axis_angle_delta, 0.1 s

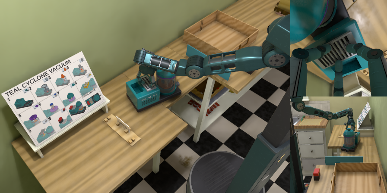R 521 336 1009, 0 0 -100, -46 89 0, 38, tips 0 -28 153, 24 14 153, -23 13 153. Base. Camera -372 908 2096, 56 -35 -75, -53 -85 0

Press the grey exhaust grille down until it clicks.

position: 0.0 0.0 -0.7; thumb: 0.0 0.0 0.0; index: 0.0 0.0 0.0; middle: -0.1 0.0 0.0
base: 0.0 0.0 0.0
